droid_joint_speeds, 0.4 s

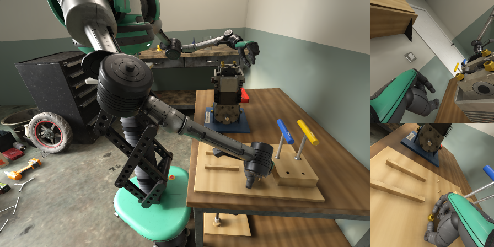R joints 39 47 -63 55 117 -50 -92, 467 -313 768, 2 3 -100, 37 93 4, 11, tips 17 29 106, 18 66 108, 6 43 74, -10 40 66, -21 39 60. L joints 23 37 -15 91 100 -56 -63, 536 156 1043, 30 -50 -81, -37 72 -59, 7, tips 15 -32 124, 15 -62 125, 6 -44 74, -10 -40 66, -22 -39 60. Torso joints 376. Base. Camera 313 -736 1242, -11 85 -51, 99 9 -6

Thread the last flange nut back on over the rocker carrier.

[0.00, 0.00, 0.00, 0.00, 0.00, 0.00, 0.00, 0.96, 0.000, 0.013, 0.000, 0.001, -0.012, 0.000, 0.000, 0.000, 0.000, 0.000, 0.000, 0.000, 0.000, 0.000, 0.000, 0.00, 0.00, 0.00, 0.00, 0.00, 0.00, 0.00, 0.93, 0.000, 0.000, 0.000, 0.000, 0.000, 0.000, 0.000, 0.000, 0.000, 0.000, 0.000, 0.000, 0.000, 0.000, 0.000, 0.000, 0.000, 0.000, 0.000]
